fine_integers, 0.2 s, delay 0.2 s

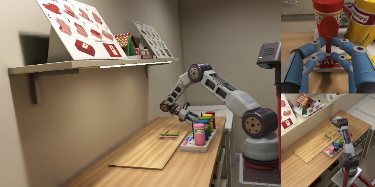R 642 -339 63, -87 7 -48, 6 100 2, 7, tips 19 -10 147, 18 13 147, -18 12 146, -18 -13 146. Base. Camera 376 1289 467, 37 -92 -11, -93 -37 -9
64243,-33916,6336,-508,-20719,-631,673,1892,-1006,14652,1842,1267,14671,-1842,1221,14553,-1842,-1261,14558,0,0,0

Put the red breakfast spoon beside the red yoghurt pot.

64349,-33913,6336,-505,-20760,-638,1197,1908,-1376,14640,1842,1616,14664,-1842,1536,14550,-1842,-1577,14555,1,-2,0
